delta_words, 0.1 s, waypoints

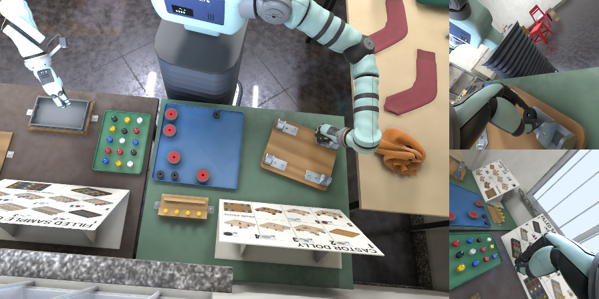R -418 846 429, 6 98 -16, 37 -17 -91, 0, tips 12 34 104, 18 42 105, 4 41 105. L 414 1026 403, -1 100 -1, 77 0 -63, 12, tips 15 -22 105, 13 -56 105, 6 -36 57. Base. Camera 1065, 6 94 32, 100 -6 0

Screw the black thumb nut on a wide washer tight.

R right 0 cw 1t500504499i500497499m500499500 L right 0 tipaway 1 ccw 9 open 3t499502500i500497500m500500501 B500500500
